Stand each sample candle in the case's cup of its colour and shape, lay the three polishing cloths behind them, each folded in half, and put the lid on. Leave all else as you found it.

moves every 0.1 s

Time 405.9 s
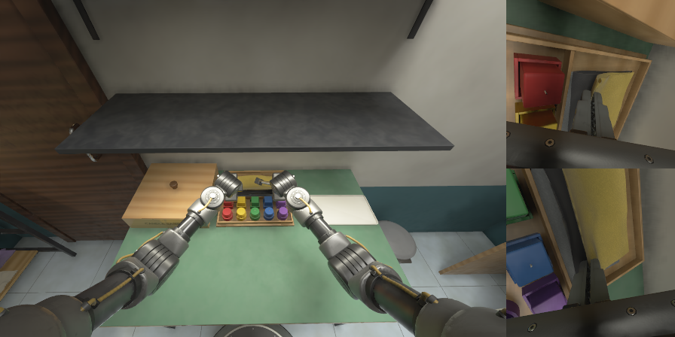C545 R525671390499584554499446584003e564630293 L477671390499584554499446584002e435628295 E500546

R500500499 L500500499
R500500499500500500516 L500501498500500500516
L500500499
R500499501 L500499501
L500498502
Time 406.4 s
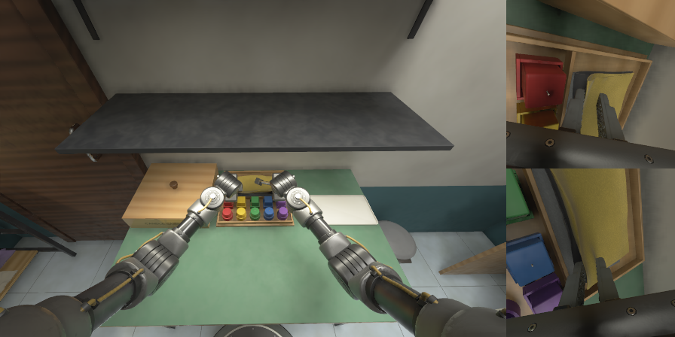C545 R525671390499584554499446584019e564630293 L477671389499584554499446584018e435628295 E500546

R500498501 L500498501
R500496499 L500496499
R500492497 L500492497
R500487496 L500487496
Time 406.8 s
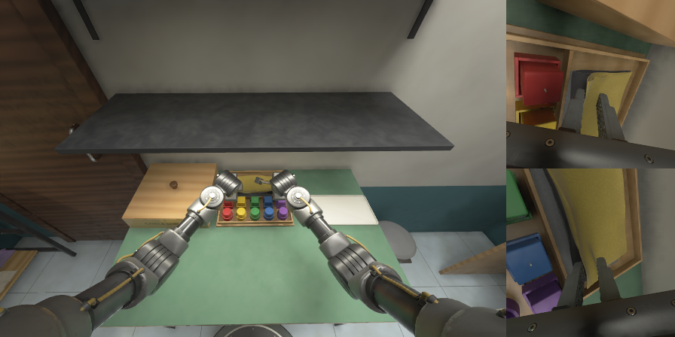C545 R525670390499584554499446584019e564630293 L477670389499584554499446584018e435628295 E500546

R500483495 L500483495
R500477495 L500477495
R501474494500500500534 L500474494500500500534
R500475492500501500500 L499475492501501500500
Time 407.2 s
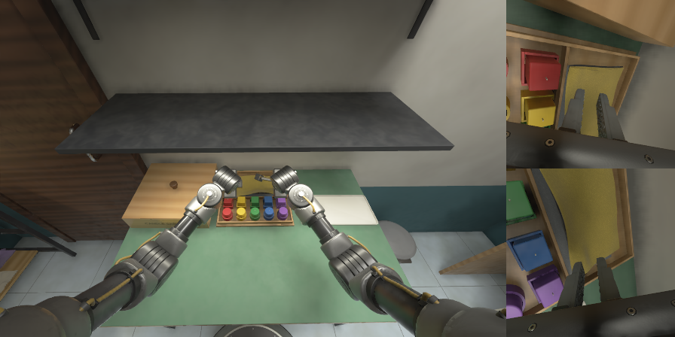C545 R525662388499584554499446584019e565630292 L477662387499584554499446584018e435629294 E500546

R498479489501501500500 L499479490
R497482486502501500500 L497483488502501500500
R498484486502501500500 L497483489
R499487489 L498487491502501500500
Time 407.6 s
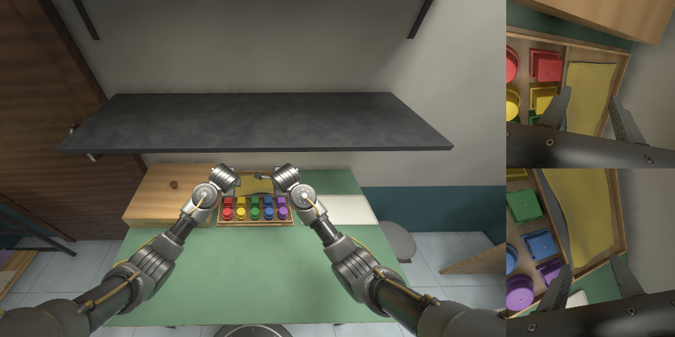C545 R524655383500583556500444583053e567631291 L476655383500583556500444583052e433630292 E500546

R498490492 L499489493
R499494496
hold
L500500500
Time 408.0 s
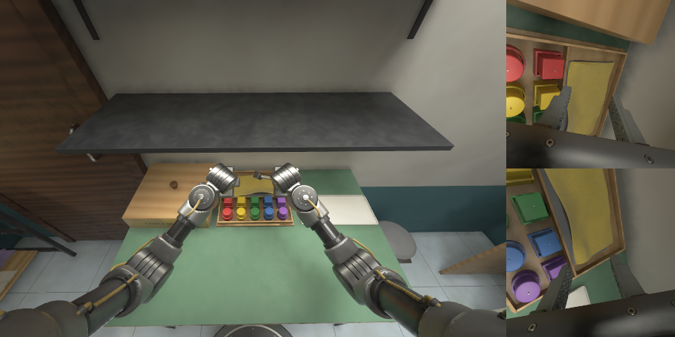C545 R524652381500583556500444583053e567631290 L476652382501582557500443582052e432631291 E500546

hold
hold
R502500498 L497499499500501502510
R504500496 L494499499500503503500
R506500493 L490498498501505505500
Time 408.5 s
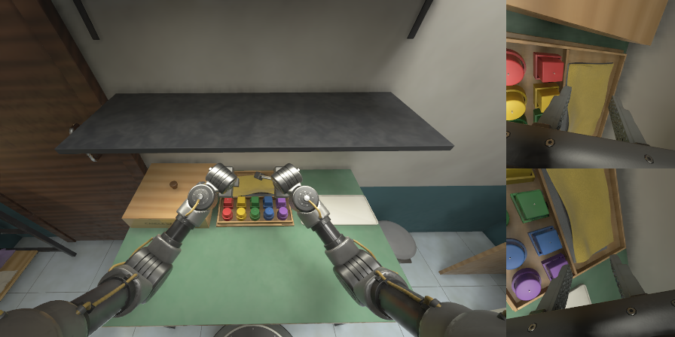C545 R525652381500583556500444583053e567631290 L475652381500582557504444582052e431631291 E500546

R507499491501500500500 L489498498501507505500
R509499490 L486498498501508506500
R510499489 L485498497501510507500
R512499487 L482498496501511509500
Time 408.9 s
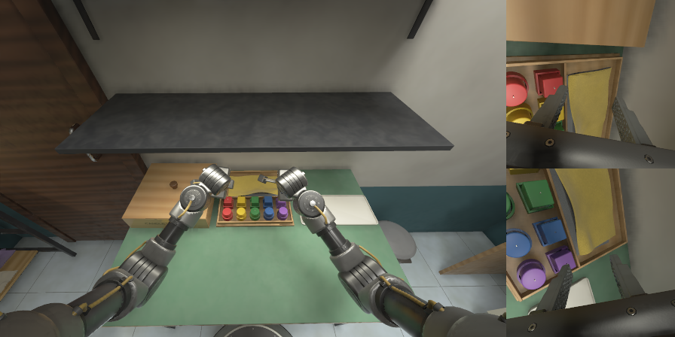C545 R528651377500582557500443582053e570633287 L470651380499582558518443580062e428632289 E500546

R513499485 L479497496501512510500
R515499484 L476496497501513511500
R515499483 L475496496501514512500
R517499481 L474497496501515513500
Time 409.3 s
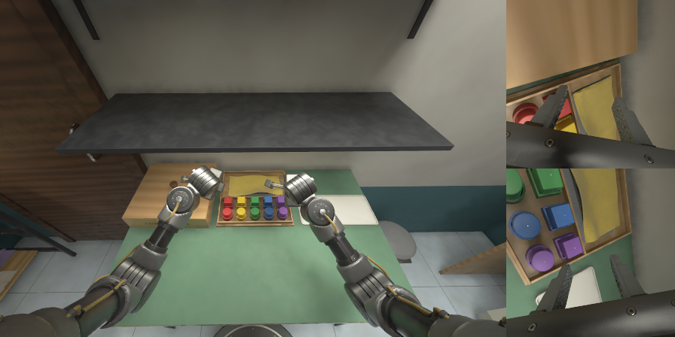C545 R534651371500582557500443582053e573636281 L461650379497581559539446575062e424633286 E500546

R518499480 L473497496502516513500
R519499480 L471497497502517513500
R518500480 L471497497502517514500
R518500480 L471497498501516514500
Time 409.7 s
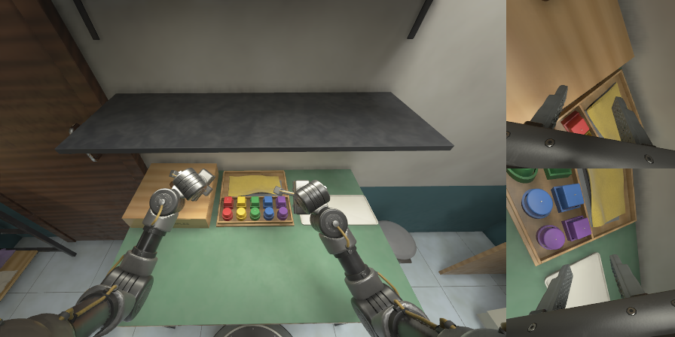C545 R541651363500582557500443582053e576639273 L450649378497578562563454562062e421635282 E500546

R518500480 L472498498501516514500
R519500480 L472499499501516513500
R519500480 L472499500502516513500e492503490
R519501480 L471500500502516513500
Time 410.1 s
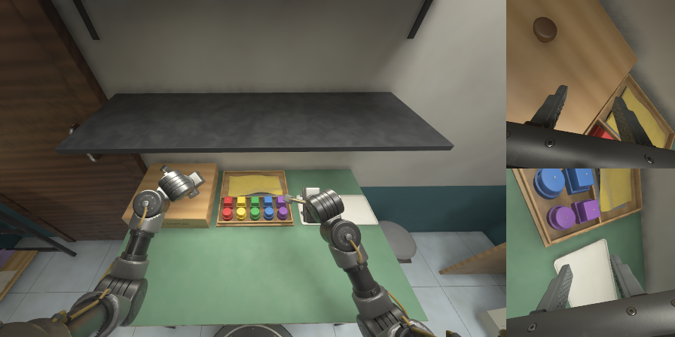C545 R548651356500582557500443582053e577642263 L440648378496577564582466546062e418636279 E500546

R519501480e504504477 L471500501502516514500
R519501481e503504477 L472500502502516514500
R519501482e500504477 L472501502501516513500
R518502482e495504476 L473502503501516512500
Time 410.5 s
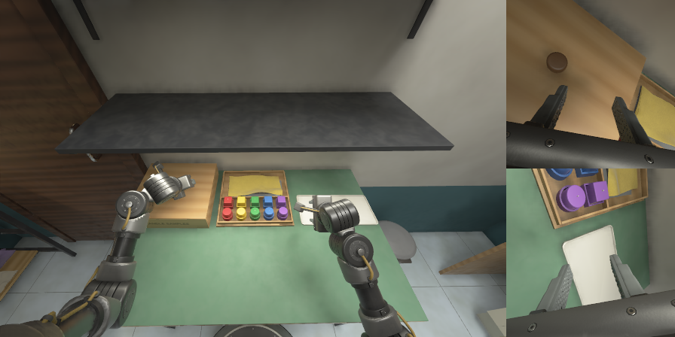C545 R555651348500582557500443582053e577644254 L429649378497575566594480526062e412635277 E500546

R517502483e493503477 L474502503501515512500
R516501484e493502480 L476501503502514511500
R514501486e492502482 L479501502501512510500
R512501488e492501485 L482501502501511509500
